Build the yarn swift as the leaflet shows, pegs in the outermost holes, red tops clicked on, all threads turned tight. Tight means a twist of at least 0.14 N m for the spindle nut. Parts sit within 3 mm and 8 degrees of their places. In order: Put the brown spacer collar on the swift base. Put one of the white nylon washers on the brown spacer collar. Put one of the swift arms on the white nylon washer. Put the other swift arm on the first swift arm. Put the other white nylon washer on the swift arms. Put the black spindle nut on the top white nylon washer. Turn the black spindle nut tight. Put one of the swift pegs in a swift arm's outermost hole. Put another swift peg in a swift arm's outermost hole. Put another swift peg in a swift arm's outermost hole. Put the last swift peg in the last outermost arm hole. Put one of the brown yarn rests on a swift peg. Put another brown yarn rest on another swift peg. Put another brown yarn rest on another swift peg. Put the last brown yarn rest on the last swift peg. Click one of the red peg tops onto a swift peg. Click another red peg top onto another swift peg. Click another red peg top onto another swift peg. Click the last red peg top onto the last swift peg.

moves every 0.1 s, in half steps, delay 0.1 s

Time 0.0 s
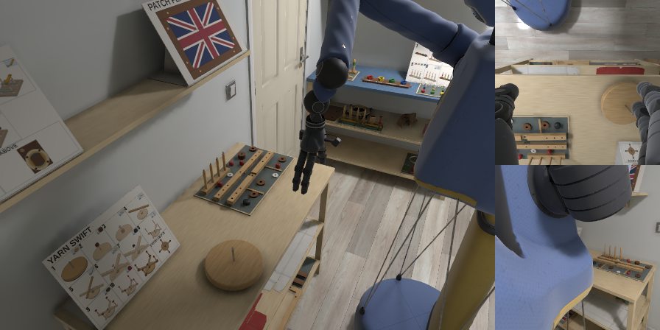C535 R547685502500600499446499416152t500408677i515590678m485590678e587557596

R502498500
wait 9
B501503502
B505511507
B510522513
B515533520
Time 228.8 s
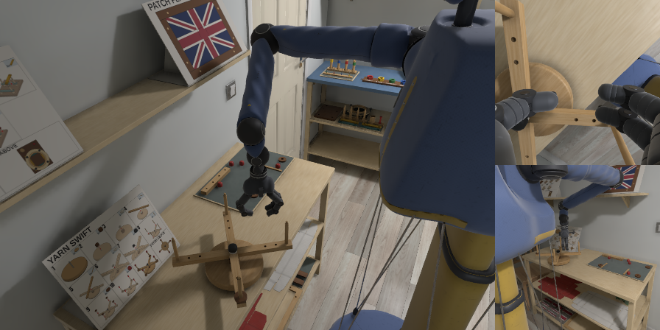C535 R503734511499600501599501515046t500465659i515534660m485534660e519600606

R529518621e576500609
R529520622e582500608
R527518621499500498500e588498601
R530518624e595500598
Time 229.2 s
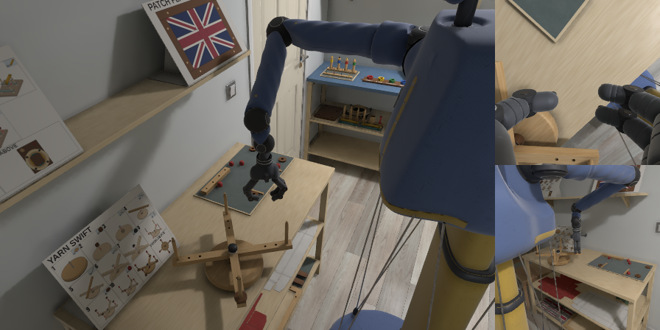C535 R509738537499600500599500515046t500465659i515534660m485534660e536599627

R529518621e597500593
R530520624e601500587
R529518621e600496579
R531520620e603496575
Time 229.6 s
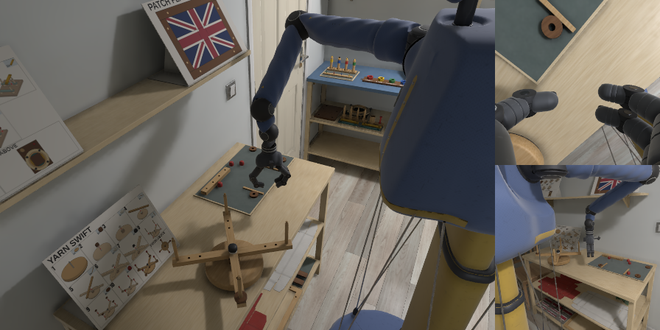C535 R516743567500600500599500516046t500465659i515534660m485534660e556599645

R529518621e604498568
R529520621500500500500e603498560
R529520622
R529522621e609518550
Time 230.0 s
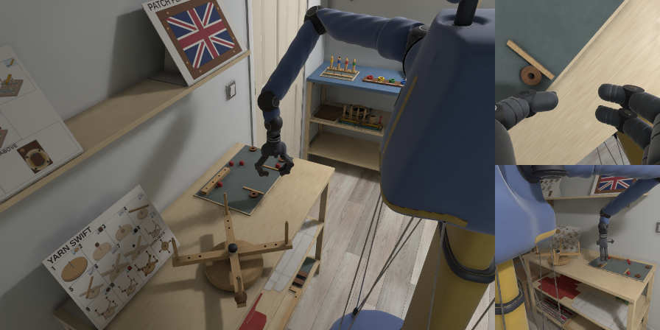C535 R521747589500600500599500516046t500465659i515534660m485534660e578598657

R529522621e611528545
R530522622
R529522621
R529524621
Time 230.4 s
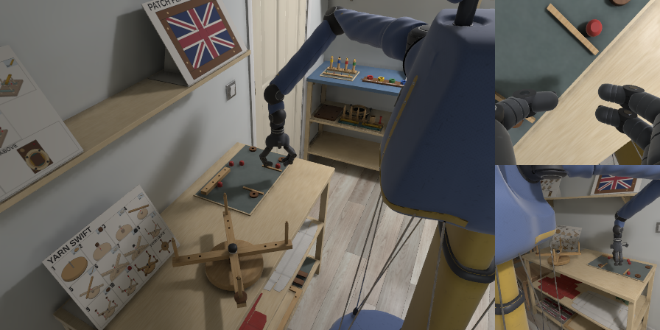C535 R528753619500600500599500516046t500465659i515534660m485534660e599602665

R528524619e564498518
R528524619500500500500e558502514
R524522599e557522510
R522522580e544526507
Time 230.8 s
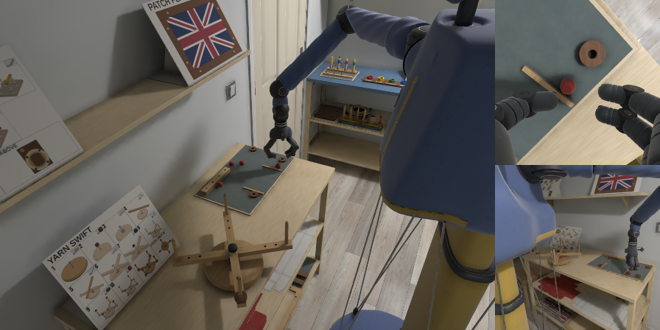C535 R532758640500600499599500516046t500465659i515534660m485534660e612603668

R515520555
R508514534
R504506514
hold
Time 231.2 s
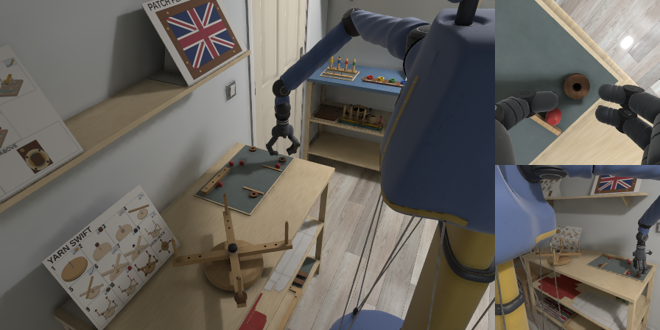C535 R534762649500600500599500516046t500465659i515534660m485534660e615605668

hold
hold
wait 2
R501496497
R500496496
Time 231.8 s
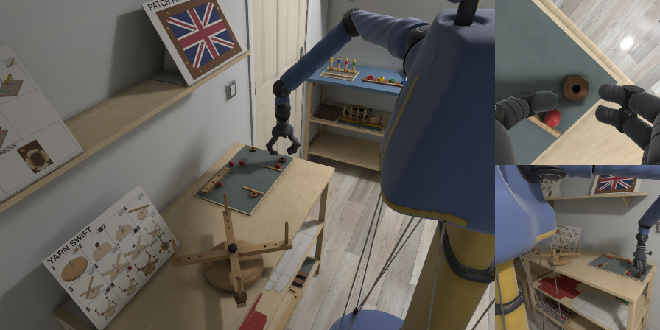C535 R534762649500600500599500516046t500465659i515534660m485534660e615605668

hold
hold
hold
R498514496
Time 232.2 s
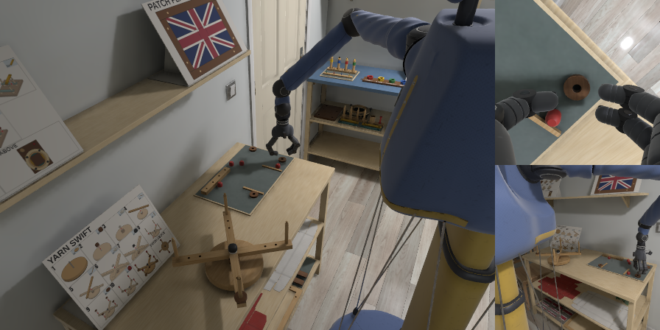C535 R534762648500600500599500516046t500465659i515534660m485534660e615605668

R497530497
R497540497
R498536496
R501526497
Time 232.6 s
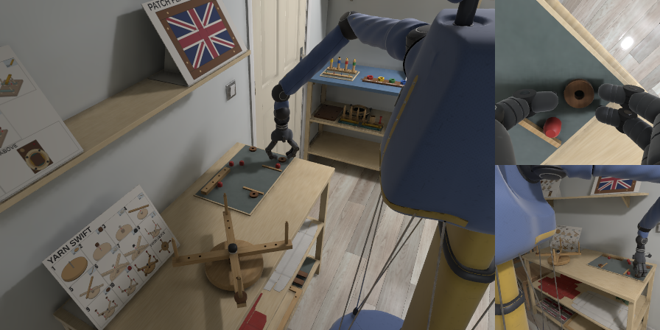C535 R533770648501600500599499516046t500465659i515534660m485534660e611609667

R503516497
R503508497
R501504497t500503500i500496500m500496500
Ri500495500m500495500
